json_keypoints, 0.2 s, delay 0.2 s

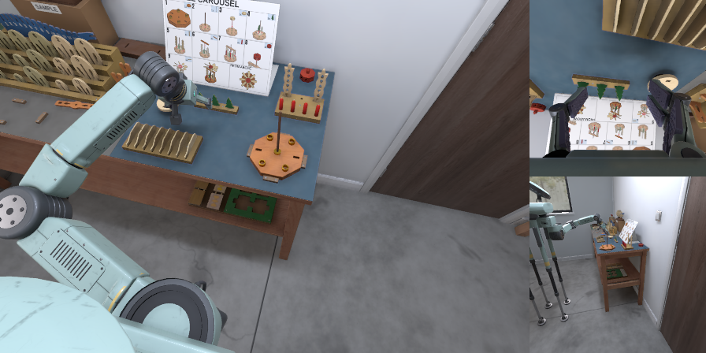R 787 229 952, 51 9 -85, -17 98 0, 94. Base. Camera 254 -129 1541, 50 12 -86, 24 -97 0
{"arm": {"points": [725.2, 217.7, 1054.1, 796.6, 172.3, 951.6, 776.7, 284.7, 951.5]}, "base": [0.0, 0.0, 0.000]}

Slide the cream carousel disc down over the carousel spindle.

{"arm": {"points": [759.6, 305.8, 1034.2, 838.3, 266.7, 934.6, 810.7, 377.3, 934.6]}, "base": [-0.2, 0.0, 0.000]}
